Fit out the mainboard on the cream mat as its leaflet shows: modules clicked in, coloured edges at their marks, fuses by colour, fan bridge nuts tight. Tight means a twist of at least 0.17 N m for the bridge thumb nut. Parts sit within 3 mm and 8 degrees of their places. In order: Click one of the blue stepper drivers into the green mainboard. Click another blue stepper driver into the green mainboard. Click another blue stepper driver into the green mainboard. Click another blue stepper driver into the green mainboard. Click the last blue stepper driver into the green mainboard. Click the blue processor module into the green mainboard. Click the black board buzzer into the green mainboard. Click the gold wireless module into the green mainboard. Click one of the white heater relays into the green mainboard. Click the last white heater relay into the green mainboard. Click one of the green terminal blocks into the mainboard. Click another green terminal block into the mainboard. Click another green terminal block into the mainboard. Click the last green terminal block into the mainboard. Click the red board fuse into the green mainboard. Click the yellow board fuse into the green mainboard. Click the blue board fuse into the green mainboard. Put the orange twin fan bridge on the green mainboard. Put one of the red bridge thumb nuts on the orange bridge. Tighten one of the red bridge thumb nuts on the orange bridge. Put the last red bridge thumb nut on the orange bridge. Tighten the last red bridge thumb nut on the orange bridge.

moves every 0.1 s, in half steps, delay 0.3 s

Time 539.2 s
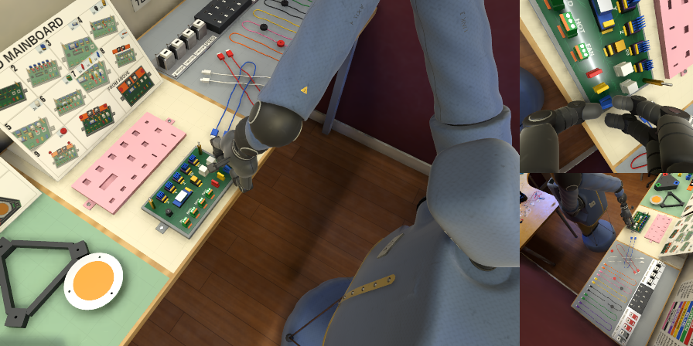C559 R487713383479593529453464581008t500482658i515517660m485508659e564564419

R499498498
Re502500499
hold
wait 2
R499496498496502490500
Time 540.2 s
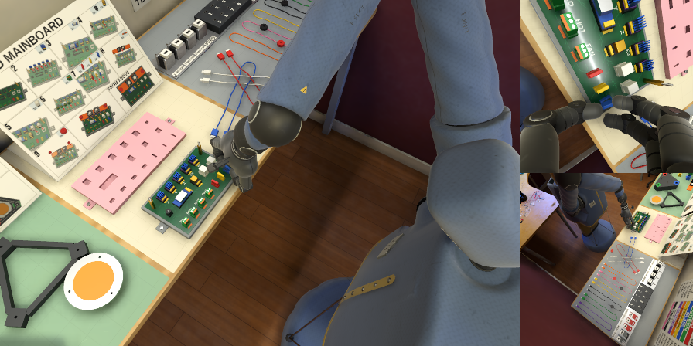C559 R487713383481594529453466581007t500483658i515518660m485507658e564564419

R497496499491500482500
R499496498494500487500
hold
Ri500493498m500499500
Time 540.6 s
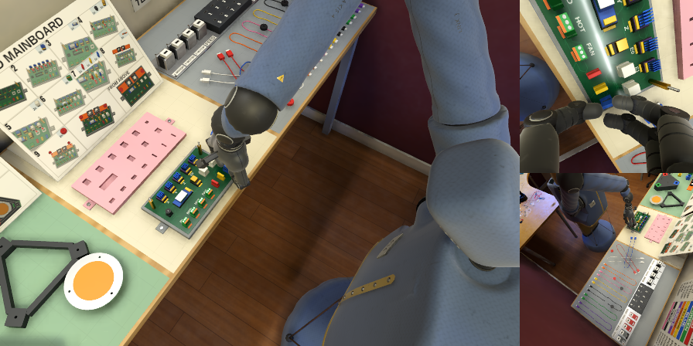C559 R487713383497598522449479584006t500483658i515518660m485507658e562566421

hold
hold
R502498499
hold
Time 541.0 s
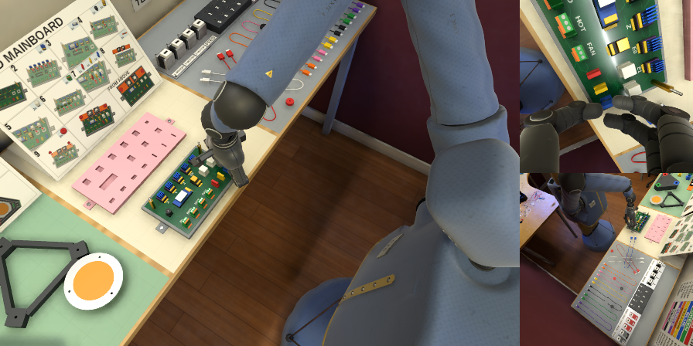C559 R487712383502598519448485584006t500483658i515518661m485506658e561567421

R503498498
Re500498500
hold
hold
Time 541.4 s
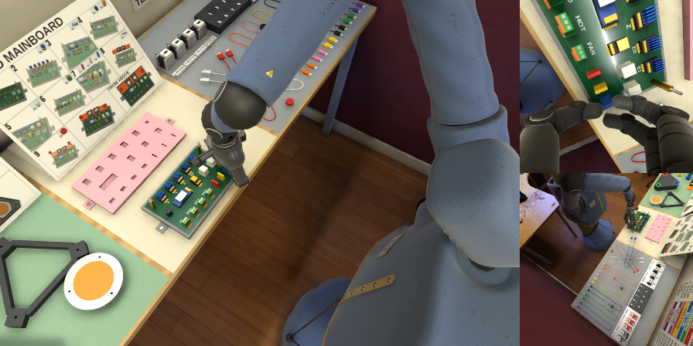C559 R487712383502598519448485584006t500483658i515518661m485506658e561567421

hold
R500498496499500498500t500506497i500492496m500499499
R501498494
R502500496i500491496m500498500
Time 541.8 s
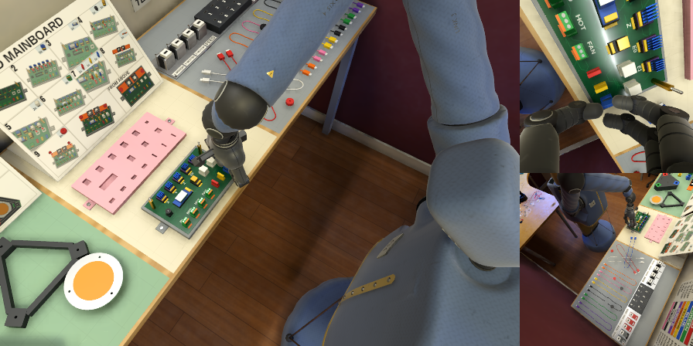C559 R487712384502598519448485584006t500483658i515518661m485506658e561566421

R501500497t500506497
Ri500490496m500499500
R501502497
hold
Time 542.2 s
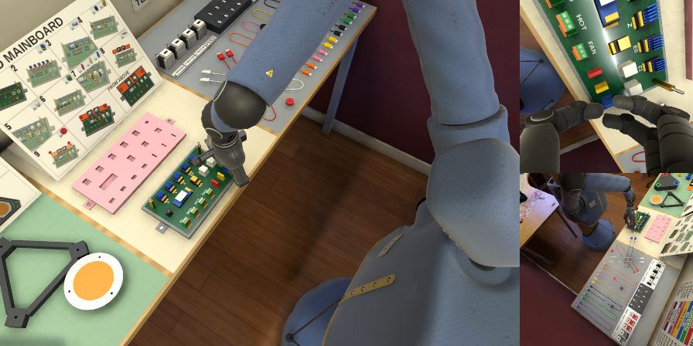C559 R488712383503598519448485584005t500484658i515518661m485505658e561566421

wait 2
R499500498500498500500
R499500498500496500500
R501500497500494500500
hold
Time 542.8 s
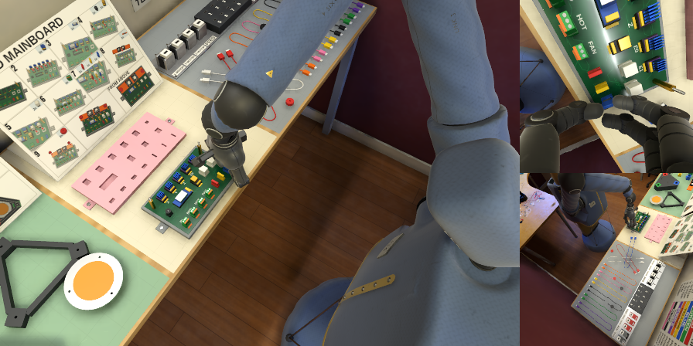C559 R488712383503598519448485584004t500484658i515518661m485504658e561567421

R499502498
R499502498502502499500
hold
hold
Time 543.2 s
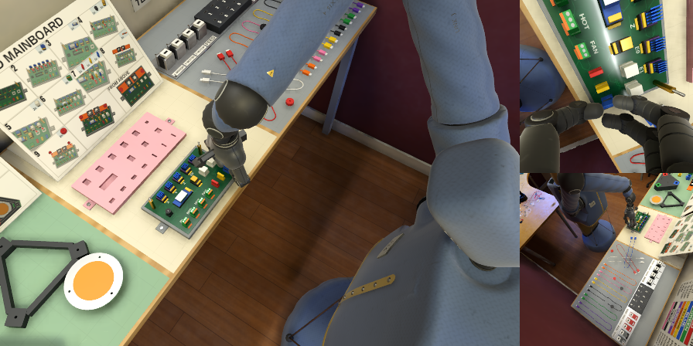C559 R488712383502598519446486583004t500484658i515518661m485504658e561567421

hold
hold
R501502497500498500500
hold
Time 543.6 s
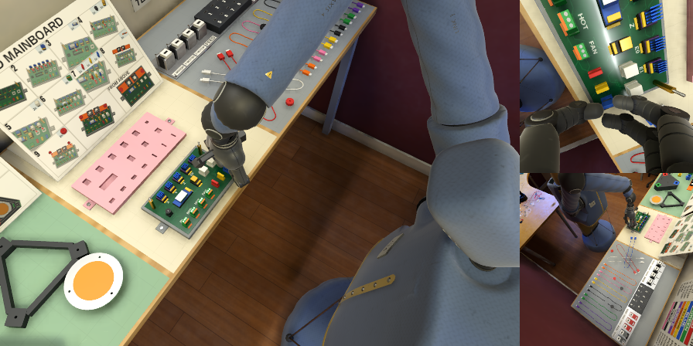C559 R487713383503598519446485583004t500484659i515518661m485504658e561567421

R501502497500500500500
hold
hold
hold
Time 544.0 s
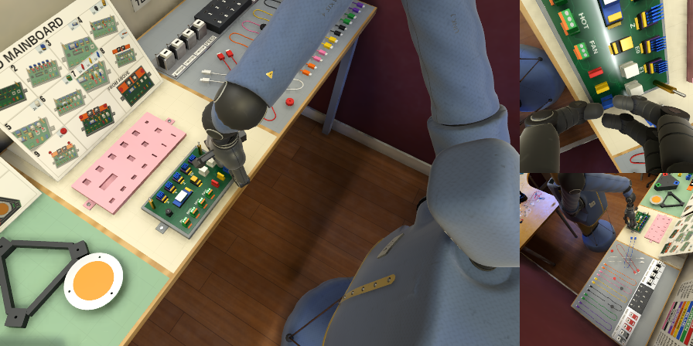C559 R487713383502598519446485583004t500484658i515518661m485504658e561567421

R499500498
hold
hold
R501498497
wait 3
R501498497
hold
hold
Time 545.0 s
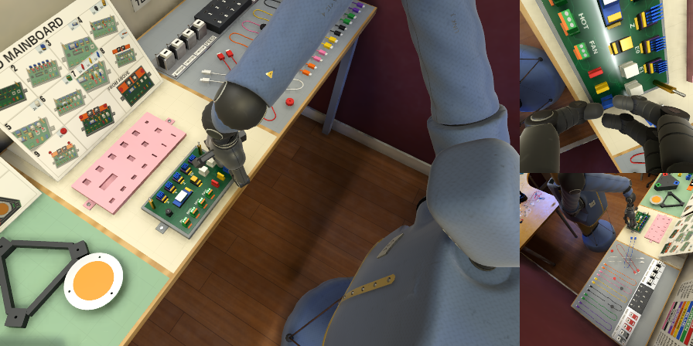C559 R487713383502598519446485583004t500484659i515518661m485504658e561567421

hold
Rt500504498i500492497
Rt500501499i500498499
Rt500499500i500501500m500501500
Rt500497500i500502500m500503500
Rt500496500i500504500m500504500
Rt500495500i500505500m500506500
Rt500497500m500512502
Rt500499500i500504499m500511502
Rm500508502
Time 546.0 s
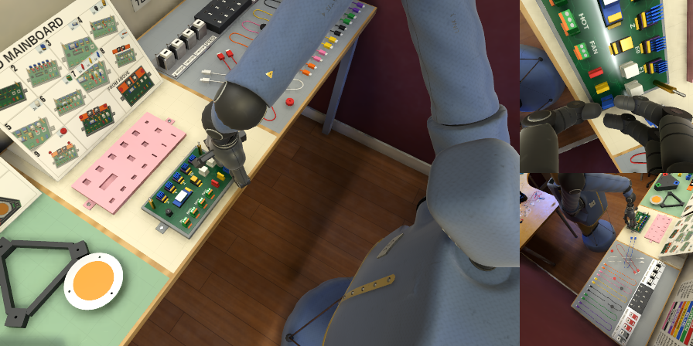C559 R487713383502598519446485583011t500481659i515521661m485507657e561567421

hold
Rt500499500i500502500m500503501
R500498500
R498496501i500502500m500502500
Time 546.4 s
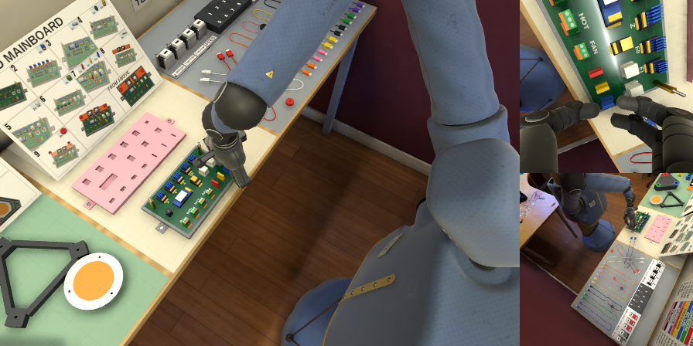C559 R487713383502598519446485583020t500479659i515525660m485518660e561567421

R500494500i500502501
R501492497
R501488497i500499501
R501482497500502500500i500496500
R502474496500504500500i500495500
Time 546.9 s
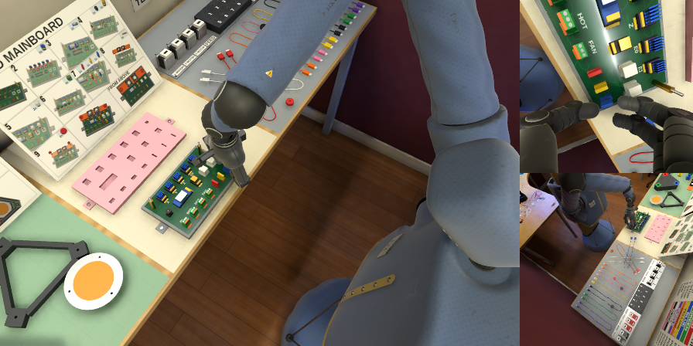C559 R487712384502598519446485583023t500478659i515526660m485521660e561567421

R502470496500512500500i500495500
R501478497498532501500t500501499i500500499m500499499
R501488497497554502500t500504499i500499499m500497499
R501496497496576500500t500501500i500499500m500499500e492522524
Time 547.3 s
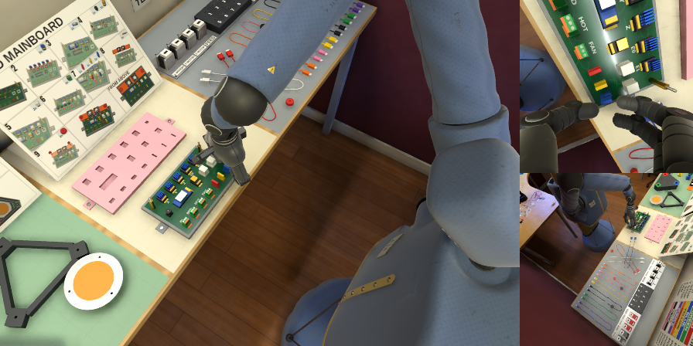C559 R487709383503598519447485584022t500477659i515523660m485521660e563565421

R500496496495590503500t500502499i500496499m500498499
R501496494496596505500t500499500i500499500m500500501
R502496496496598505500t500502499i500499499m500498499e507536552
R502498496496598505500t500500501i500500501m500500501
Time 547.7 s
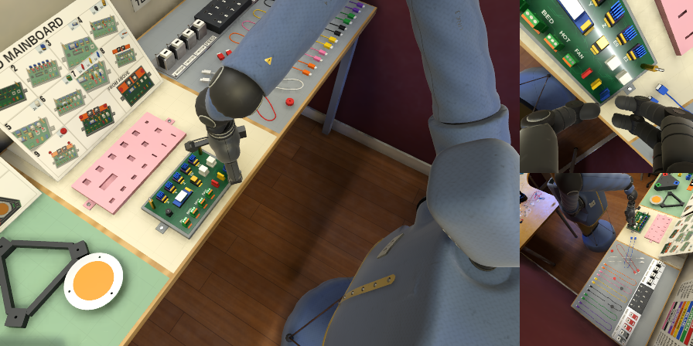C559 R488706383508599514481487597018t500480658i515522660m485519659e564567424

R501500494497596507500t500502499i500498499m500498499e515536554
R502500496498596508500t500499501i500501501m500501501
R504498495501594509500i500499501m500500501
R504500495501594509500t500499501e521530541
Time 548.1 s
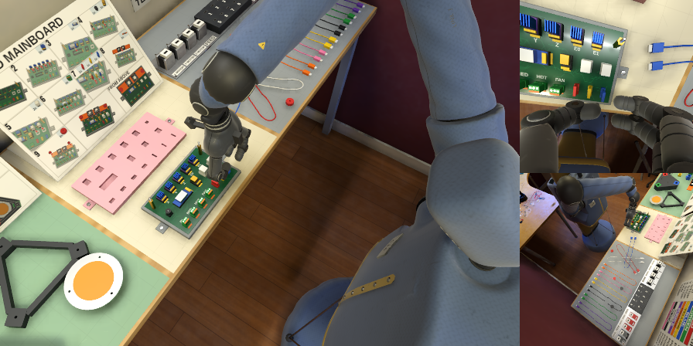C559 R488706382512599504550491586016t500480658i515520659m485518659e565574434

R502500492501592506500i500499500
R503500493501592506500
R503502493504592507500e508522524
R502504496503584505500
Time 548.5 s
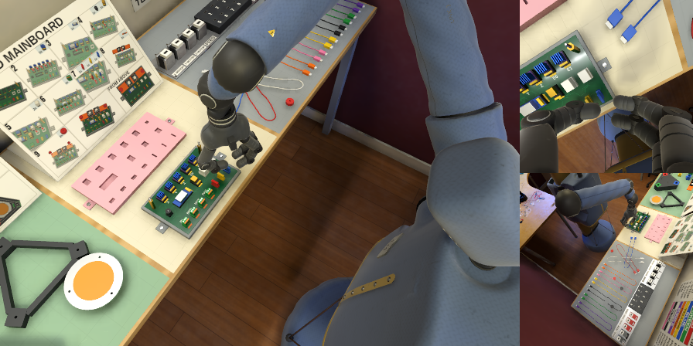C559 R488706382506600497594495533016t500480658i515519660m485519660e569581443

R501504494503574505500e500510507
R502508496504552502500
R501508494503528501500
R500506496500512500500
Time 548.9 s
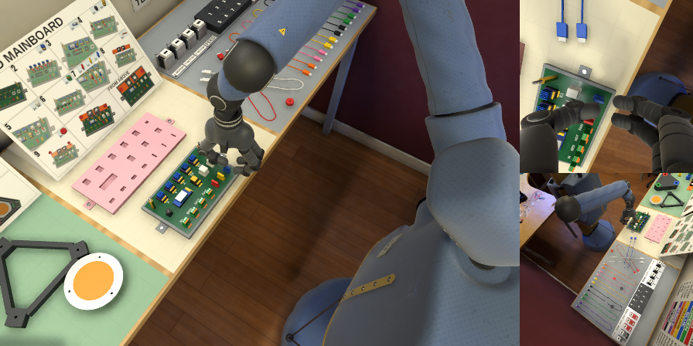C559 R489707381500600498595499469016t500480659i515519660m485518660e571585448

hold
hold
hold
R502502499500498500500
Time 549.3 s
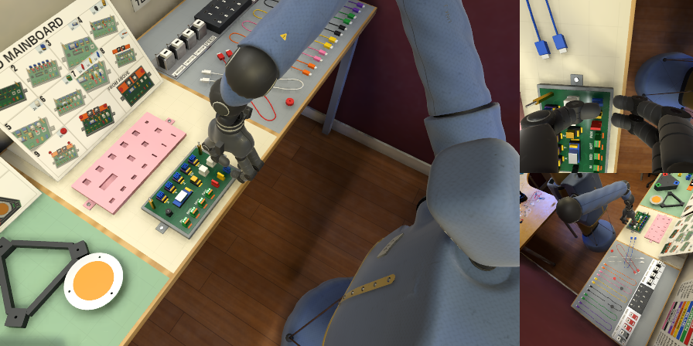C559 R489709380499600499584500445016t500480659i515519660m485518660e569586448

R502504499500496500500
R500506500
R499504498
R501506497501500502500
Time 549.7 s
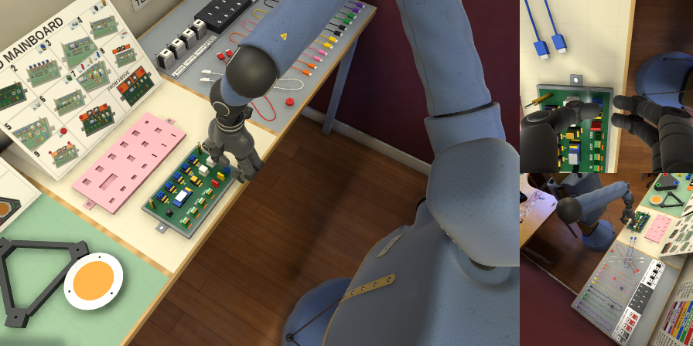C559 R489709381499600499584500445016t500480659i515519660m485518660e569586448

R501508497502500503500
R501510497505500504500
R501512497505500504500t500499502
R502514496503500505500
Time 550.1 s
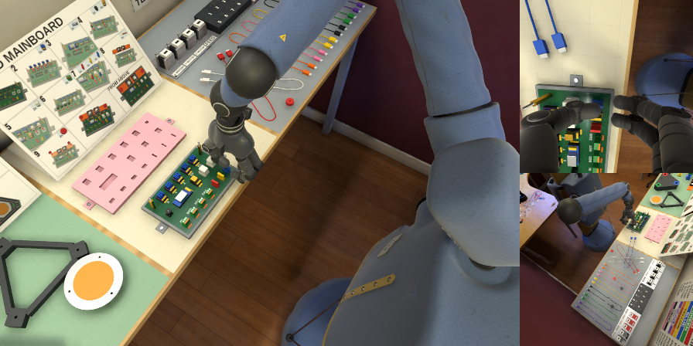C559 R489710381499600499584501446016t500480658i515519660m485518660e569587449

R503514498503500505500t500498504
R502512499
R503514498t500497505
R503516498t500496505
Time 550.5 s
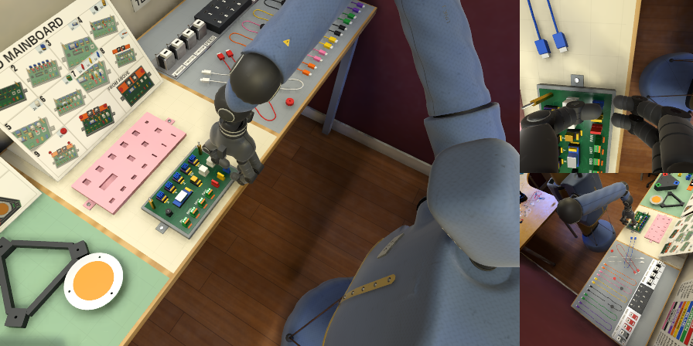C559 R489712381495600502584506446015t500481657i515519660m485518660e569587449

R503518498t500495506
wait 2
R503506498t500494507
R502490499t500494508
R493466500t500493508e512486493
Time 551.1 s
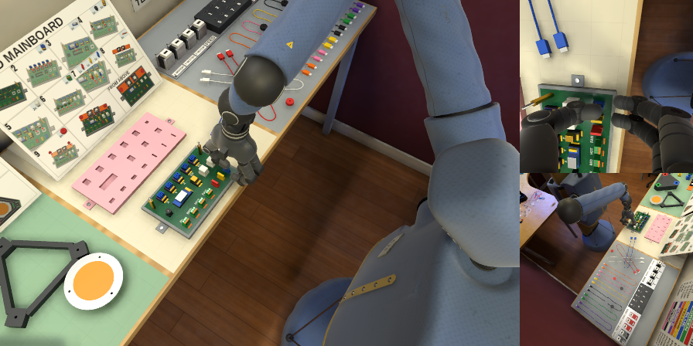C559 R488712381492600503584508446014t500482656i515519660m485518660e569587449

R477444500499502498500t500490505i500505500m500505500e511476484
R448434500499504498500t500496499e493474474
R422438499499506498500t500501496i500503500m500503500e470480467
R402448502499508498500t500498496i500506500m500506500e452488461
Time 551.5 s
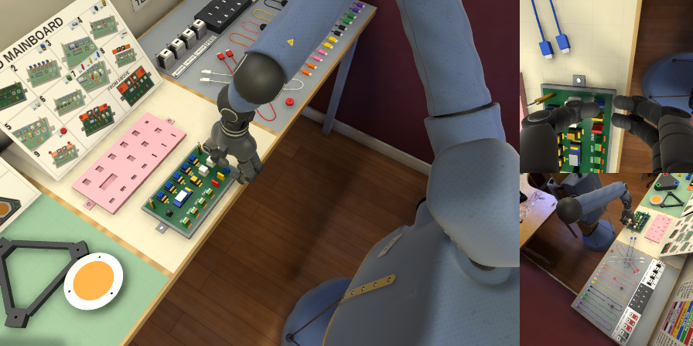C559 R488710381493600503584507446019t500477662i515519660m485518660e570586448

R397456505499510498500t500500497i500503500m500503500e443492458
R397464505499510498500t500492499i500509500m500510500e437496457
R396468504499510498500t500498499i500503500m500503500e433500452
R393472503499510498500t500493500i500507500m500507500e430504449
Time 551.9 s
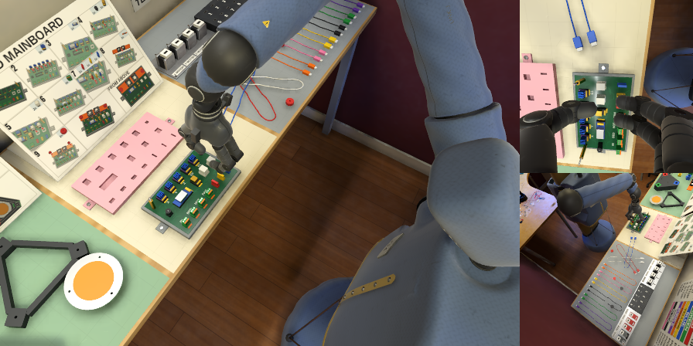C559 R473697382495600502582505443027t500474660i515524660m485524660e565581441

R392474504500510500500
R392476504500510500500t500496500
R394480505500508500500
R403484504500508500500
